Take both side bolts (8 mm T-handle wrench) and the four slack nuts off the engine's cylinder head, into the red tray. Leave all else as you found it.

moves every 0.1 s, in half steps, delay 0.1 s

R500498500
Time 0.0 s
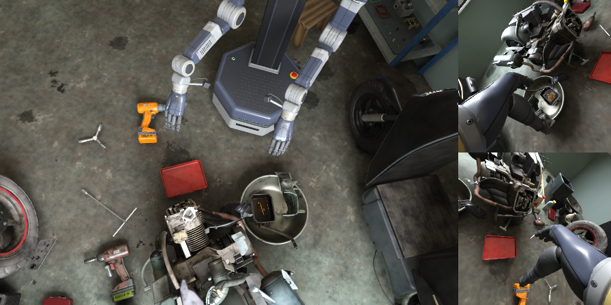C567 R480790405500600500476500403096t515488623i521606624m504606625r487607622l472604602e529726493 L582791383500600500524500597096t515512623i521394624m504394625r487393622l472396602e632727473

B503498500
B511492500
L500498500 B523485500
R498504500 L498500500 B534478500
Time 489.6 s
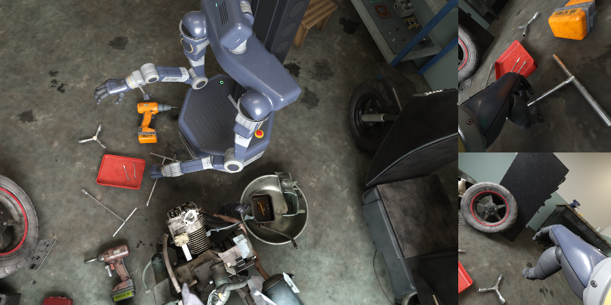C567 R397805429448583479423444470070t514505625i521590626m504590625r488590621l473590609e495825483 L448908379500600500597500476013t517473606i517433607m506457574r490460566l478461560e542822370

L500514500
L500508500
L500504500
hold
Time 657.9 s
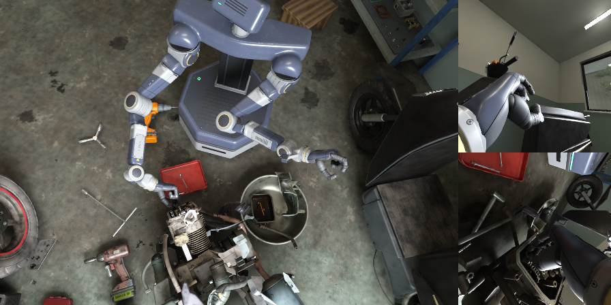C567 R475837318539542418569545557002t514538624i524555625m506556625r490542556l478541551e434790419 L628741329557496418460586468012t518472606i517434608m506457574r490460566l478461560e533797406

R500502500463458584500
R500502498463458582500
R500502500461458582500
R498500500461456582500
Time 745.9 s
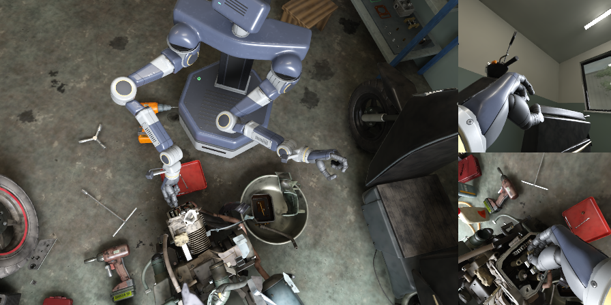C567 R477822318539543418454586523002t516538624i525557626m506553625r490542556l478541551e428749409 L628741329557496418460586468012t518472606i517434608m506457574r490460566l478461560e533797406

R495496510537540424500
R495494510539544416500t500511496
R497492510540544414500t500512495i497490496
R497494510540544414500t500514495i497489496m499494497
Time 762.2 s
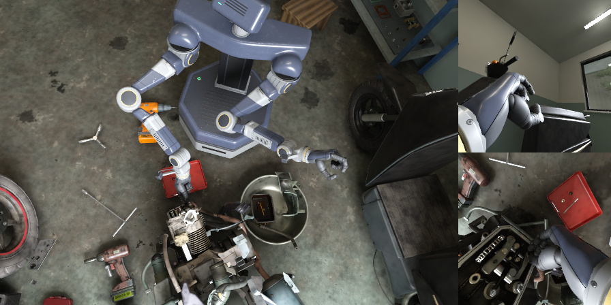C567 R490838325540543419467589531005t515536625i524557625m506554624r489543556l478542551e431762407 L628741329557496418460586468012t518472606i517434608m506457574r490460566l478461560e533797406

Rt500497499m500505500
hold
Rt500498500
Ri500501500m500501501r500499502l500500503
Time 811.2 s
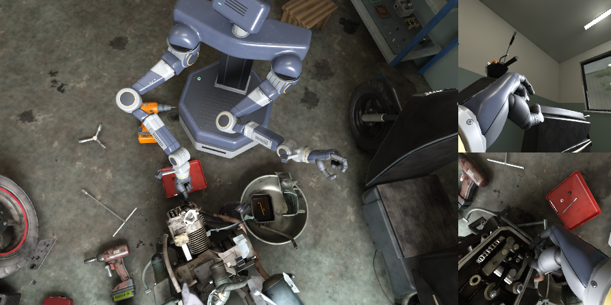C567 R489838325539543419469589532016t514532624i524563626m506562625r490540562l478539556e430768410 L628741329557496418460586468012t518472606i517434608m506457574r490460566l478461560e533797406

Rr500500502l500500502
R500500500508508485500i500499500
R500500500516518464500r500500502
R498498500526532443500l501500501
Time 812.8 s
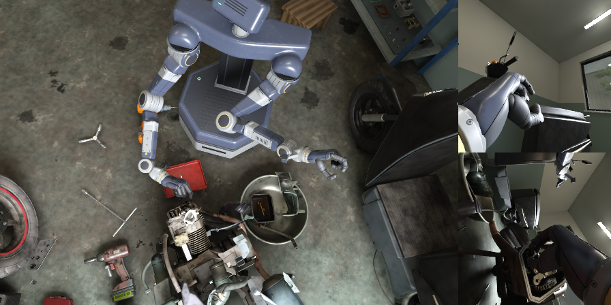C567 R489839325539543419578438504015t514532624i524562626m507562625r490540566l479539559e444809435 L628741329557496418460586468012t518472606i517434608m506457574r490460566l478461560e533797406

R502500500540546412500
R502498502540548412500
R502498502542548412500
R502496500539544418500
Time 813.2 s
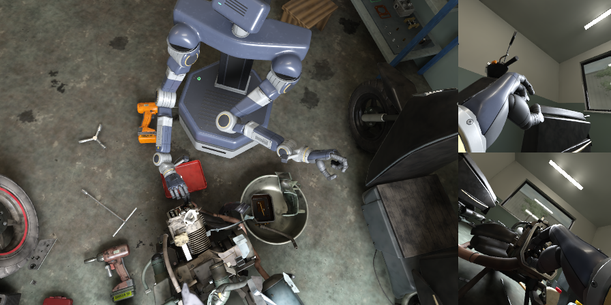C567 R489839325539543419516410460015t514532624i524562626m507562625r490540566l479539559e458820448 L628741329557496418460586468012t518472606i517434608m506457574r490460566l478461560e533797406

R502496500534540425500
R502498502531536435500
R504500502526528450500
R502498502518522462500
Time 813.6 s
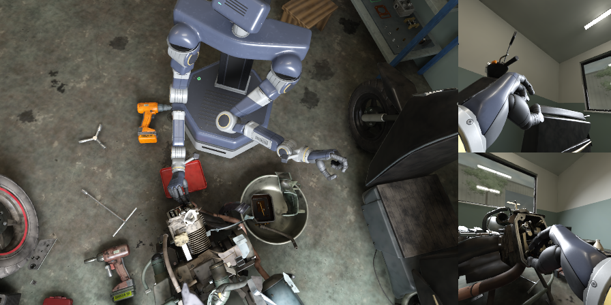C567 R489839325539543419457431442015t514532624i524562626m507562625r490540566l479539559e473825457 L628741329557496418460586468012t518472606i517434608m506457574r490460566l478461560e533797406

R502498502513516471500t501505500i500494500m500496501
hold
R500498500500502496500t500505500i500499499m500495500
Rt500504500m500500499
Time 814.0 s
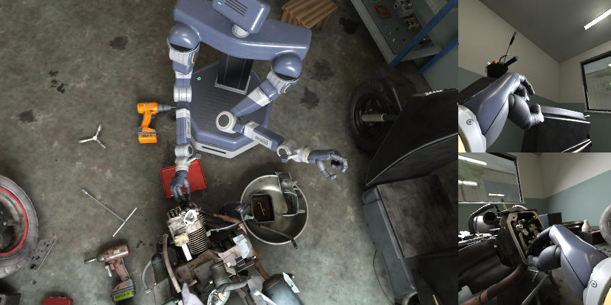C567 R490839326539543419441444442008t515535624i524559626m507559626r490540566l479539559e478825459 L628741329557496418460586468012t518472606i517434608m506457574r490460566l478461560e533797406

Rt500502499i499495499m500498499
Rt501506497i499491498m499496498r500500498l500500499
Rt501506498r500500497l500500497
Rt501507498i499494498r500500497
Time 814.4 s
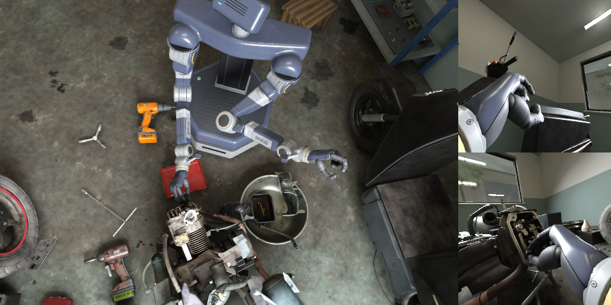C567 R490839326539542418441444442006t515537624i524558626m506557625r490540565l479539558e478825459 L628741329557496418460586468012t518472606i517434608m506457574r490460566l478461560e533797406

Rt501508497i498494498r500500497l500500498
Rt502509497i498493498m500497499r500500497l501501498
Rt502510497l501501498
R500498500497498506500t502511497i498492498r500500497l500501498
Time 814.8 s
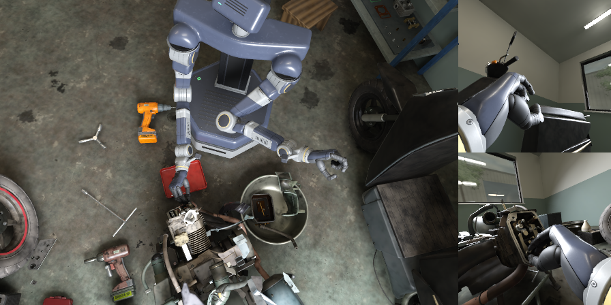C567 R490839326539542418441444442005t515537624i524558626m506556624r490540561l479540555e478825459 L628741329557496418460586468012t518472606i517434608m506457574r490460566l478461560e533797406

R500498500492490519500l500500498
R498498498487484531500r500501497l500500498
R500498500482482534500
R500498500482480536500t501513495i498490496m500497499l500501498
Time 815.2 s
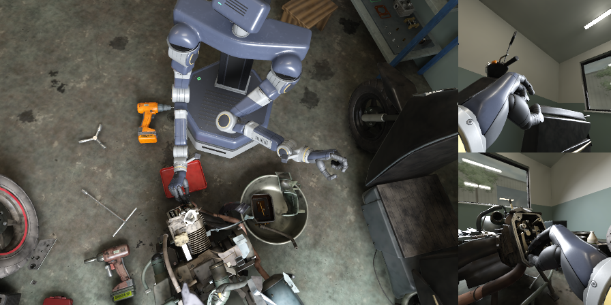C567 R489839325539543418455431443004t516537624i524558626m506555624r490541558l479541552e476825458 L628741329557496418460586468012t518472606i517434608m506457574r490460566l478461560e533797406

R500498498476472550500r500501499
R500498500466464569500t500514495i498489496
R500500500461458580500t500516494m500497499r499501499
R500500500461456584500t501515494i498491496m500494497r499501499e422468445
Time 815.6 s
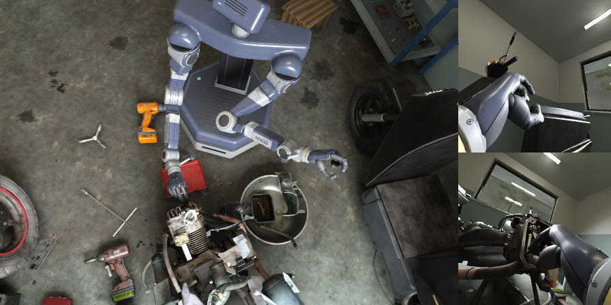C567 R489839325539542418502411455003t516538624i524557626m505555624r490542556l478541551e467823453 L628741329557496418460586468012t518472606i517434608m506457574r490460566l478461560e533797406

R500500500463456584500t501515494i497490496
R500498500463456582500
R502498500461456582500
R502500500461456582500t499513495
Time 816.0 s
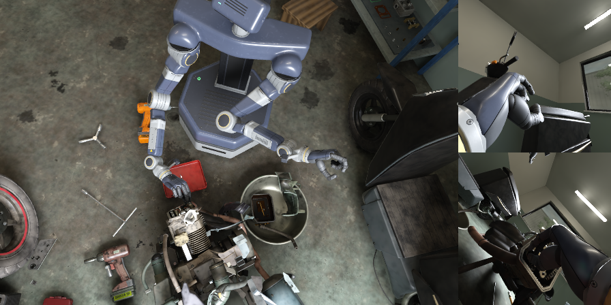C567 R489839325539543418565425492002t517539623i524557626m505555625r490543556l478542551e452816441 L628741329557496418460586468012t518472606i517434608m506457574r490460566l478461560e533797406

R502500500463456582500
R502500500463456582500t500514495
R502500500461458582500
R502500500461458580500t500514495
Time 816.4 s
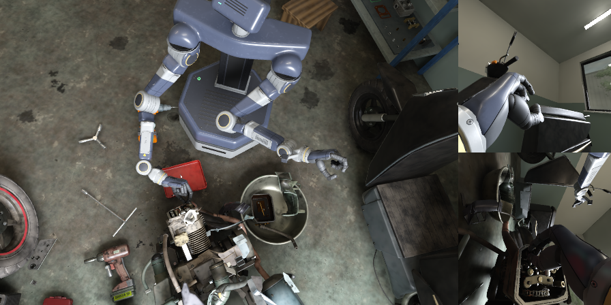C567 R489838325539543419592481534003t517538624i524557626m505555624r490543556l478542551e440804430 L628741329557496418460586468012t518472606i517434608m506457574r490460566l478461560e533797406

R502502502463458582500
R502502502463458582500
R500502502461456582500
R500502500461456582500
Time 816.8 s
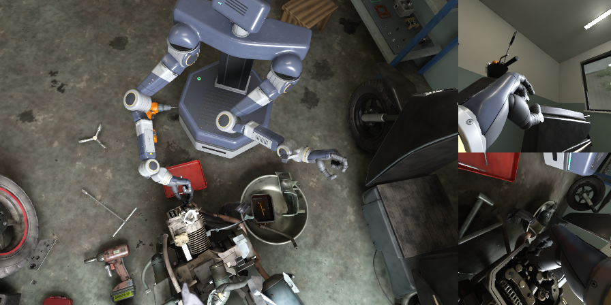C567 R489838325539543419568546557003t516538624i524556625m505554624r490543556l478542551e433792423 L628741329557496418460586468012t518472606i517434608m506457574r490460566l478461560e533797406

R500502500461458582500
R500502502461458582500t500516494i498492497
R500502502461458580500
R500502502463460580500t500514495i499493498m500495498
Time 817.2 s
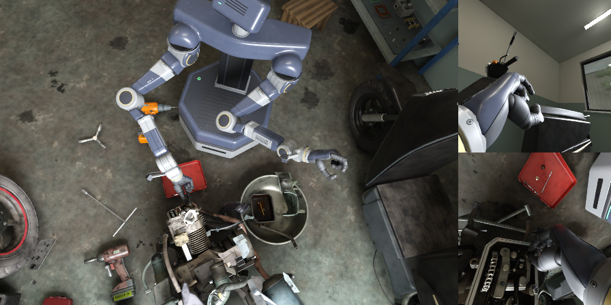C567 R489838325539543419505587549003t516537624i524556625m505554624r490543556l478542551e429778416 L628741329557496418460586468012t518472606i517434608m506457574r490460566l478461560e533797406

R500500500474472557500t500507498i500497499m500498499
R500500500487488523500t501500500i500501500m500501500
Rt500499500i499502500m500502500
Rt500498500i499504500m500504500
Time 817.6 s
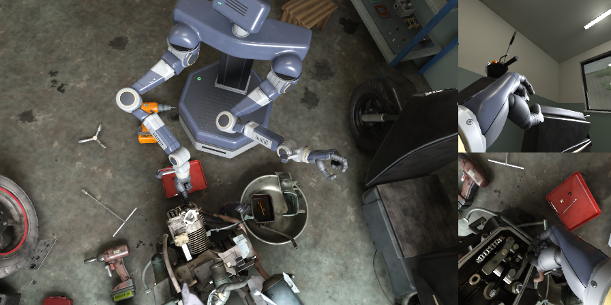C567 R489838325539543419468589532005t516535624i524556625m505555624r490543556l478542551e430768410 L628741329557496418460586468012t518472606i517434608m506457574r490460566l478461560e533797406

Rt500497500i500505500m500504500
Rt501498499m500503500
Rm500502500
Rt500499500i500501500m501502500r500500503l500499503
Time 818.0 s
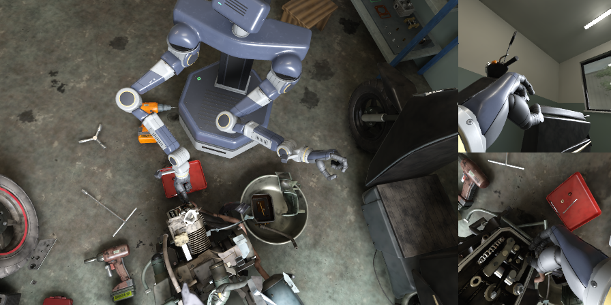C567 R489838325539543418468589532013t516532624i524561625m505559624r490543556l478542551e430769410 L628741329557496418460586468012t518472606i517434608m506457574r490460566l478461560e533797406

Ri500501500m501502500r500499504
Rr500498507l501498506
Rt499500500m501502501
Rr500501503l500500503
